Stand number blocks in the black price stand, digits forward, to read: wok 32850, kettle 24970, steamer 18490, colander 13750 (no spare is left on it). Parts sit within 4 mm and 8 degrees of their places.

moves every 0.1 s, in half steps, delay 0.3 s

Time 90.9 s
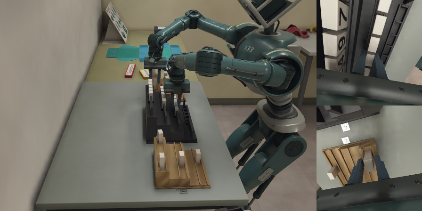C526 R504665646500600500400500495022e554596701 L527671584499600501600501504021e548592516

hold
R500498500 L500498500
R500488500 L500486500
R502472498 L500470500
R506450488 L500446498e512468496
R515434475 L500430494
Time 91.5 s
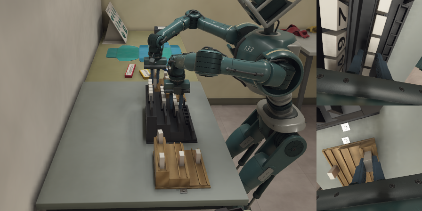C526 R504664646500600500400500495015e554596701 L527671584499600501600501504030e548592516

R530436451 L495430474
R543454430 L488446450
R551474418e485472463 L481466425498498500500
R553488414e482474457 L475478409498494500500
R555500414 L474486399500492500500
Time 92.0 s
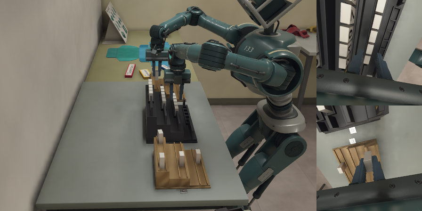C526 R506653642499600500400499495015e554591699 L527659584499600501600501504030e551585513

R553506412 L474492397500492500500
R555514414 L474498397498492500500
R553518416 L474500399498490500500e540510449
R553522416498500500500 L474502399500490500500e540510453
R553526416 L472502399500490500500e538512457
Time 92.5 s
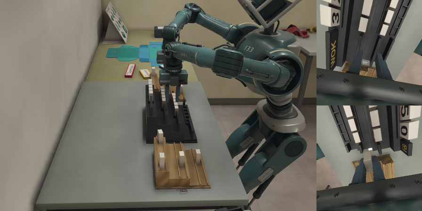C526 R521649618500600500400500495015e549586688 L521651559499600501600501509030e561586496

R551530416 L474506399498492500500
R549536422 L474508401498494500500
R540540435e488508434 L477510411500496500500
R530540451 L481510427500496500500
R517532473 L486510451
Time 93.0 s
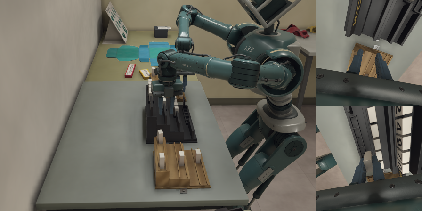C526 R534654599500600500400500495015e543585670 L515652535499600500599500517030e571589484

R506524490 L491510472
R500514500 L496508488
hold
hold
hold
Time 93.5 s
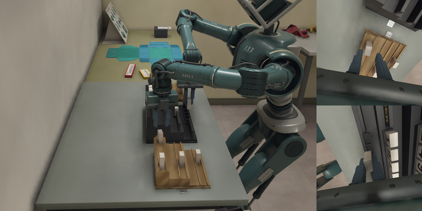C526 R542664585500600500400500495015e541588658 L510654516500600500598500520030e575593479

hold
hold
L500498502
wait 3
R498514500 L500512500
R498530502500502500500 L500524500500502500500
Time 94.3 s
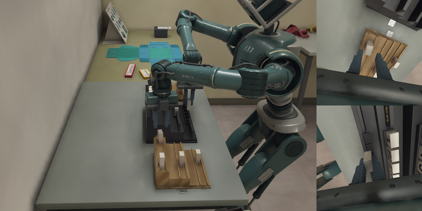C526 R542665586500600500400500495015e540589658 L510655516500600500598500520030e575594479

R498546502 L500536500e496502502
R500550500498500500500 L498538500e496502502
R500546500 L498534502e494510502
R500536500 L500530500
R500524500 L500520500
R500514500 L500510500
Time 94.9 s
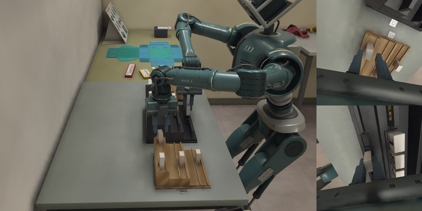C526 R542673586500600499400500496015e539593657 L510661516500600500598500519030e574594479

L500504500
hold
hold
R500500500500500500515 L500500500498500500470
hold
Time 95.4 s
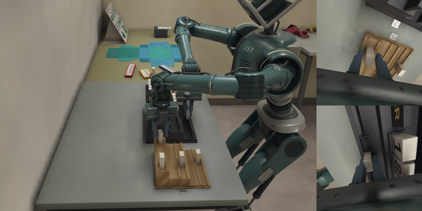C526 R542679586500600499400500496015e538596656 L510666516500600500598500519030e574597479

hold
hold
hold
hold
R500494500 L500492500
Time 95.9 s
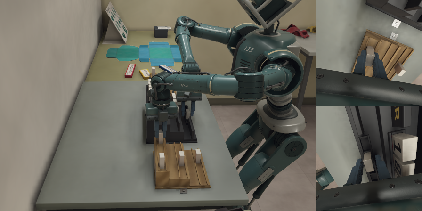C526 R542679586500600499400500496030e538596656 L510666516500600499598501519015e574597480

R500482500 L500476500
R500460502 L504452506
R500436506 L509430518
R499430526 L518428545500502500500
R498442556500502500500 L531446575e491466518
R497460584 L540470598500504498500e483470523
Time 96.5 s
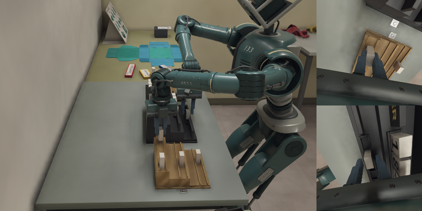C526 R542675586500600499400500496030e539594657 L510661516500600499598500519015e574595479

R496476598500502498500 L544488606500506498500e475476529
R496488604502504498500 L544502606500508500500e471480533
R498496606502504500500 L542510606502508500500
R498502604500504500500 L542516604502508500500
R496506606500504500500e552510598 L544520606502508500500
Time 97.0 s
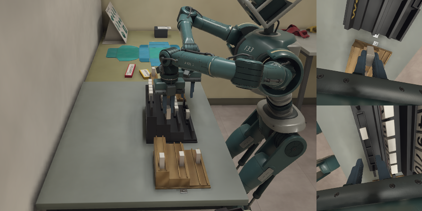C526 R541662602500600499400500497030e544587675 L518649536500600499599500516015e571588484

R496510606502504500500e559512594 L544524606500508500500
R496510604502504500500e565516590 L542526604500508498500
R496514604500504500500e569526583 L542530602502506498500
R496516602 L542532604502506500500e468456597
R497518594502502500500 L540534598502506500500e493410626
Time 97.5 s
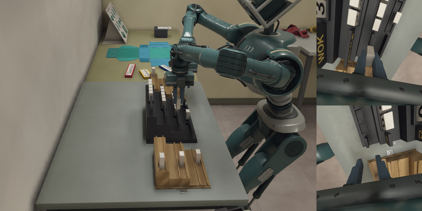C526 R540662629499600499400499501030e556589701 L529653563499600499600501509015e561584497

R499520584502502500500 L537534585e511400638
R498518564 L524532561e514434611
R499514540 L511528532e508470566
R497510518 L504520510e503492528
R500506506 L500508500500500500500
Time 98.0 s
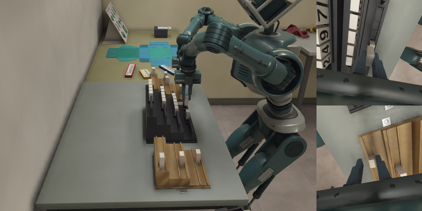C526 R539666655499600499400499503030e574596720 L539662589500600500600500504015e555570525

hold
hold
L500500500
R500506498 L500508500
R500516500500498500500 L500522502e495504514
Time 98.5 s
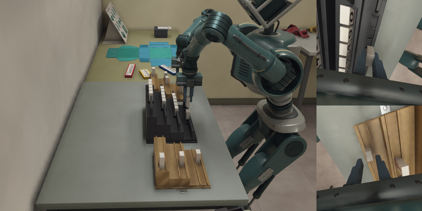C526 R539669660499600499400499503030e579599723 L541666593500600500600500504015e556567534

R498528500500496500500 L498536502e495504524
R498536500500496500500 L498546502502498500500e495506532
R500538500 L498548502e493508532
R500532500500498500500 L500542502e495508530
R500524500 L500530500e497506524
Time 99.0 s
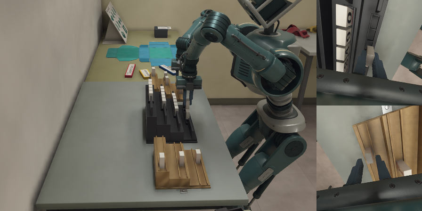C526 R539673660499600499400499502030e578600722 L541671593500600500600500504015e555567537

R500514500 L500518500e497504514
R500508500 L500510500e498504508
hold
hold
hold
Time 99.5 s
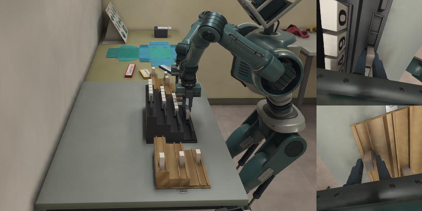C526 R539679660499600500400499500030e576602722 L540679593500600501600500505015e554569544

R500498500500500500470 L500504500500500500515
hold
hold
hold
R500500500 L500498500
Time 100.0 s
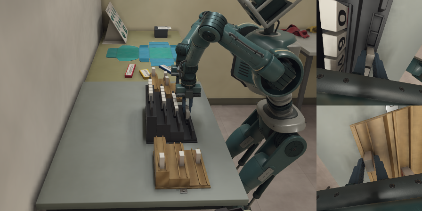C526 R539680660499600500400499501024e576602722 L540679594500600500600500505016e554569544

hold
R500496500 L500490500
R500488500 L500478500
R498474494 L500456500
R499460486 L500432498
R501454468 L499426480
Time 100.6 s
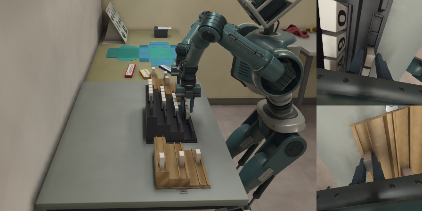C526 R539679660499600500400499501015e576602722 L540679594500600501600500505030e554569544

R502456446 L494440450
R503464428 L489462420e529478421
R503472418500498500500 L486476399e531486411
R503478416 L486484391e536494405
R503482418500498500500e444470436 L486488389e538502405
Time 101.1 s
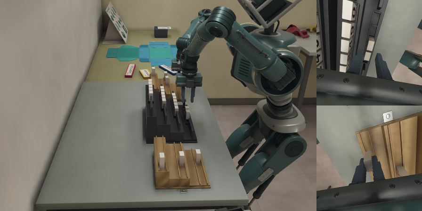C526 R539670654499600500400499501015e573598719 L540664589499600501600501505030e559562533

R503484418500498500500e446472432 L486492389e538518399
R503486416498496500500e451478428 L486494389e536544383
R503488414 L486498389e539568377
R503490416 L484498387e546580384
R503494416500498500500 L484498387e554584396
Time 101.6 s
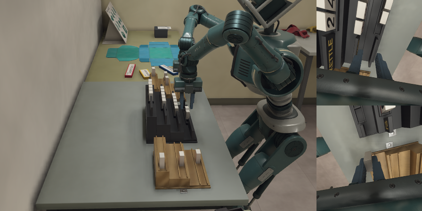C526 R540664632499600500400499499015e557590703 L537660561500600501600500505030e569562508

R503496420 L486500387e557586410
R503500430500498500500 L486502389e559588424
R502506444 L484502387e556584440
R501512464 L484504387e554566456
R501514484498500500500 L486504387e551556466
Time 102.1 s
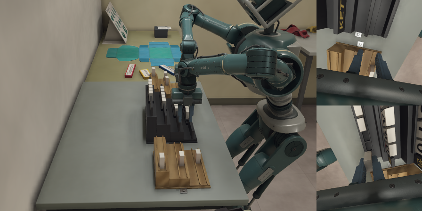C526 R541662610500600500400500496015e546586683 L533659532500600501600500505030e582582479

R500512498 L488506397
L487508407
R500502500 L489510428
L494510454
L497508476
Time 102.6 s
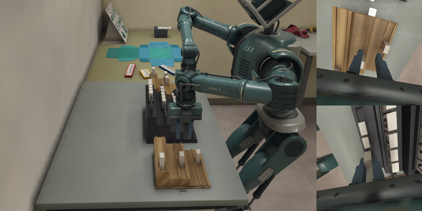C526 R541664602500600499400500496015e543588674 L530661503501600501600499505030e596599468

hold
hold
hold
R500514502 L498510500
R500530502502500500500 L498522500500502502500
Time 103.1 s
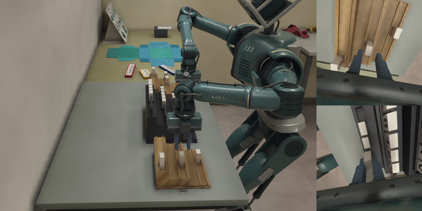C526 R541665602500600499400500496015e543588674 L529663492501600500600499505030e599601466

R500544500 L496534500
R500550500 L498538500
R498546502 L498536500
R498536502500500500500 L500528502
R500524500 L498518500
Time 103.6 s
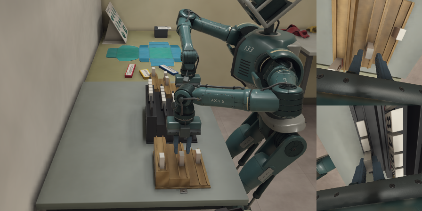C526 R541671602500600500400500496015e542590673 L528668492500600500600500504030e598602466

R502516500 L500510500
R500508500 L500504500
hold
hold
R500502500500500500515 L498500500498500500470
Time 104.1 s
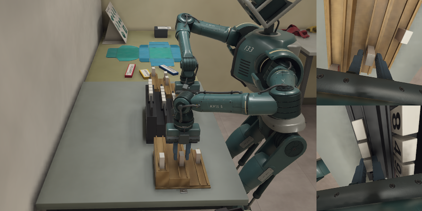C526 R541679602500600500400500496015e540595672 L528673492500600500600500504030e597604467

hold
hold
hold
R500496500 L502498500
R500484500 L502488500
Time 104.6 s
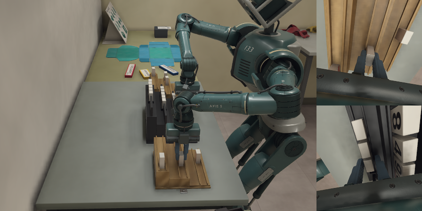C526 R541679602500600500400500496027e540595672 L528673492500600499600500504016e597604467

R500470500 L502476504
R498446506 L503464520
R495430516 L508458542e496480504
R488430544 L511462568
R483446573e535474573 L515474589
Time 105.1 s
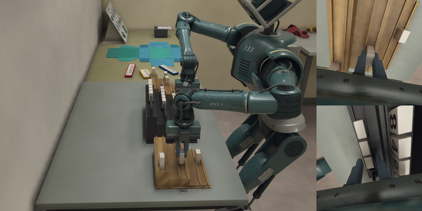C526 R541675602500600500400500496030e541594672 L528670492500600499600501504015e598603466

R477462593e543486590 L516484599
R474474601e549496592 L516488599
R474484603e553506592 L516492599
R474488603500498500500e557512586 L516496599
R474492603e559518578 L516496599
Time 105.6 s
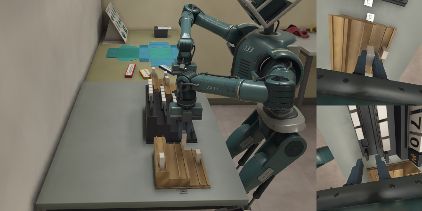C526 R537660618500600500400500496030e549587688 L531662513499600499600501504015e593598469

R472494607e561520572 L516496601
R472498605e560522564 L516498601
R472500605e560524558 L514500599
R474502603500498500500e556526548 L514502599
R472502605e554524542 L516504599
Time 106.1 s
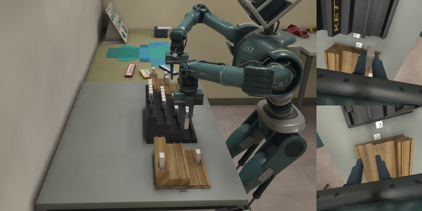C526 R530657646500600499400500495030e564590710 L535661539499600499600501504015e579591477

R472506605e549522534 L516504601
R474508601502500502500 L516506597502500500500e447480578
R477510591 L515510587e466438595
R481512577 L512514566e488408604
R488512554 L505516538e501430578
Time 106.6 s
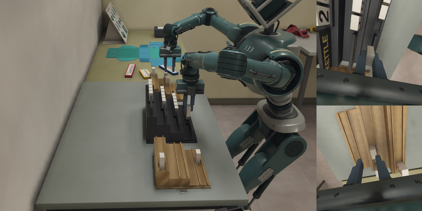C526 R523658673500600499400500494030e578597722 L539662565499600499600501504015e562586495

R491510532 L501516514e501470540
L500512500e502490512
Le500498502
R500500500
hold
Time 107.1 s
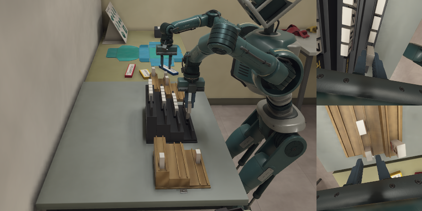C526 R519661688499600499400499494030e584600726 L541666577499600500600501504015e558571515

R500502500 L500502500
R502512500 L500514500e498500510
R502524498 L500530500e495498520
R502534498 L500542500e493494532
R500538498500502498500 L500546500502498498500e491492538
R502536500 L500544500e493494540
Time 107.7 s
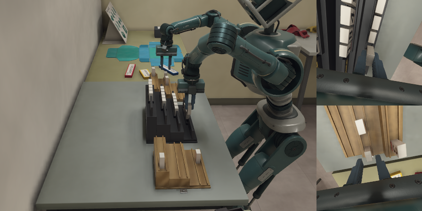C526 R519662688499600500400499494030e584601726 L541668577499600500600501504015e557571516

R500530500 L500536500e493496536
R500520500 L500524500e495498526
R500510500 L500514500e497498516
R500506500
R500502500
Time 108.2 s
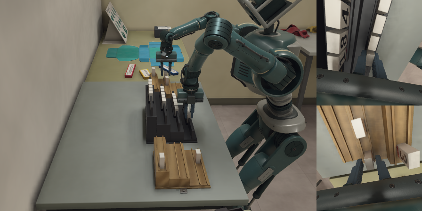C526 R519671688500600499400500495030e583602726 L541678577500600501600500505015e555570525

hold
R500500500500500500470 L500502500500502500515
hold
L502502500500500500500
hold
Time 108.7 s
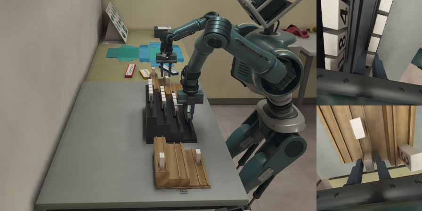C526 R519672688500600500400500495030e583603725 L541679577500600501600500505015e555569527

L500500500
hold
R500498500 L500498500
R500486500 L500486500
R500468496 L500472500
R505444482 L500448496
R509428462 L501430486
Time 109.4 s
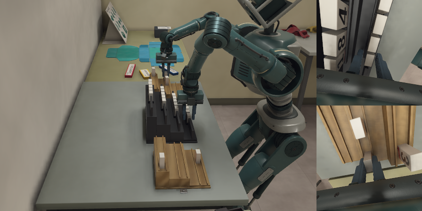C526 R519672688500600500400500495015e583603725 L541680577500600501600500505030e555570527

R518432435 L499422462
R523448413 L496428438500500500540
R528466399e465468475 L495434422e563480416
R530478395e457466468 L495440414
R530488393e451468462 L495442412e563508410
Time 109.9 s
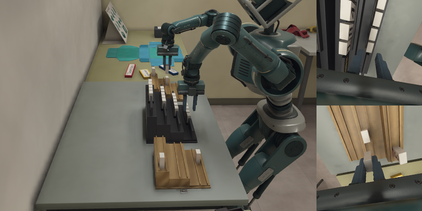C526 R521658681500600500400500495015e582599725 L541666573500600501600500505030e562564518

R530494393e448472456 L495446412498500500500e556540400
R530500391e442474448 L493448410e552562398
R530506391e440476440 L495450408e550574406
R530510393e438476432 L495452406498500500500e551568422
R530514395498502500500e441480426 L494456404e548564438
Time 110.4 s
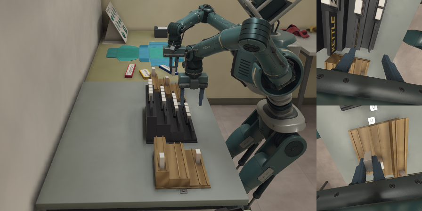C526 R529653654500600500400500495015e571591716 L540649552500600501600500505067e579565494

R530520395e441486418 L494458404496500500500e548552452
R528524399e445492414 L495462406e545540466
R523530411e453500418 L495470414e541528475
R519534429e463506431 L495482428
R512534458 L496496452
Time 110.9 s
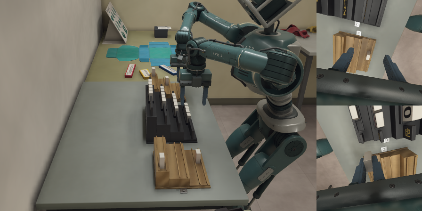C526 R537656626500600500400500496015e555585697 L539637527500600500600500504070e592582474

R505528484 L497506472
R500516498
hold
hold
hold
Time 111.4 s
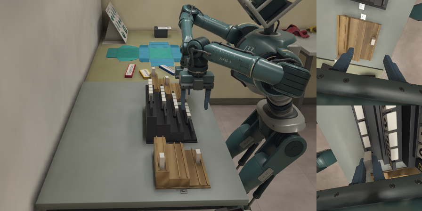C526 R541663610500600500400500496015e546587682 L538633511500600500600500504070e600588469

R500514500
R498530500
R498544502
R500550502502498500500
R500546500
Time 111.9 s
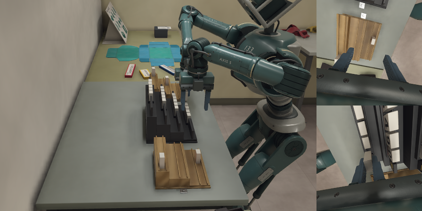C526 R541666610500600499400500496015e546588682 L538634511500600499600500505070e600588469

R500536500
R500524500
R500514500500500500515
R500506500
hold
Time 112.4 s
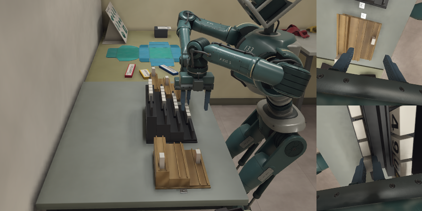C526 R541677610500600500400500495015e543594680 L538634511500600499600500505070e600588469

hold
R500498500
R500486500
R500468500
R498440504e515462517
R496418510
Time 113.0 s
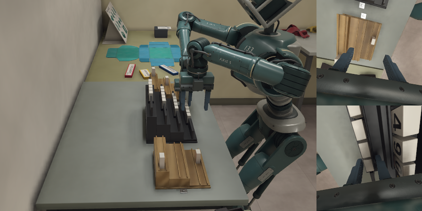C526 R541679610500600500400500495030e543595680 L538634511500600499600500505070e600588469

R493406526
R490406544500500500540 L500500500
R486410560
R483416567
R483422571
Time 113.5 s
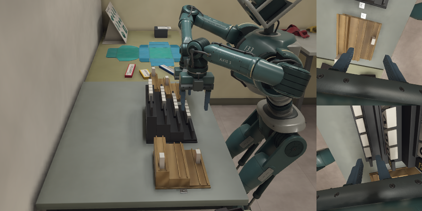C526 R540662613500600500400500495030e547586685 L538634511500600499600500505070e600588469

R481426573500502500500e552486558
R483438569e548490550
R486450562
R488470544
R493486528
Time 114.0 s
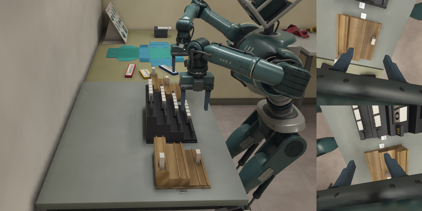C526 R536640631500600499400500495070e560581702 L538634511500600499600500505070e600588469

R497498514
hold
hold
hold
hold
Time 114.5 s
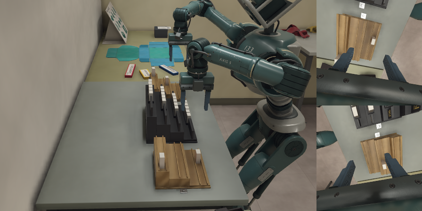C526 R534633641500600500400500496070e567581709 L538634511500600499600500505070e600588469

hold
hold
hold
hold
hold
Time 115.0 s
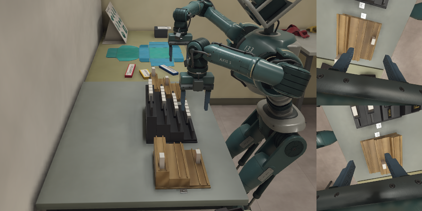C526 R534633641500600500400500496070e567581709 L538634511500600499600500505070e600588469

hold
hold
hold
hold
hold
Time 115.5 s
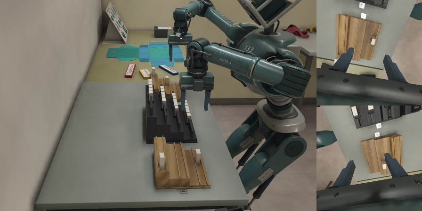C526 R534633641500600500400500496070e567581709 L538634511500600499600500505070e600588469

done
